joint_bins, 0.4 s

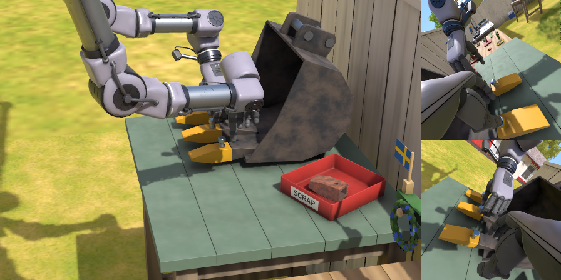R joints 10 -2 72 -149 63 115, 480 -61 118, -1 -1 -100, 56 83 -1, 61, tips 15 9 124, 24 84 126, 5 84 126, -14 84 122, -36 85 110. L joints 27 -9 56 31 -84 -93, 497 79 99, 0 -3 -100, 7 100 -3, 34, tips 14 -22 125, 23 -71 125, 5 -71 125, -13 -71 122, -33 -72 110. Torso joints 644. Base. Camera -297 -1411 879, 41 79 -45, 88 -47 0

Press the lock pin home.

128 128 128 128 128 128 161 128 128 128 128 128 128 128 128 128 128 128 128 128 128 128 98 135 210 134 81 151 110 128 127 127 128 127 128 128 127 128 128 127 128 128 127 128 128 128 128 128
